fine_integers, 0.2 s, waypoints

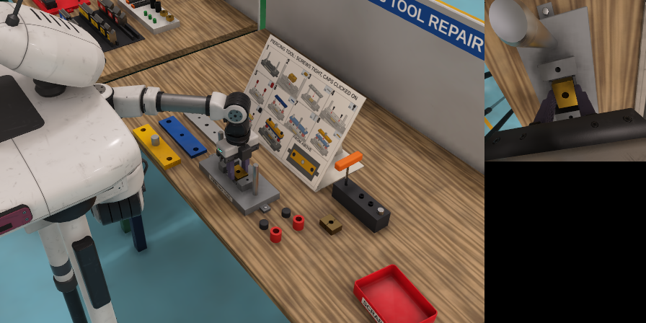R 641 128 44, 0 0 -100, 100 0 0, 36. Base. Camera -26 -871 1140, 42 62 -66, 82 -57 -1
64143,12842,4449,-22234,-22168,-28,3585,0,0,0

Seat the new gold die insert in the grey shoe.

64155,12855,4345,-22241,-22174,-24,7584,6,-2,-2
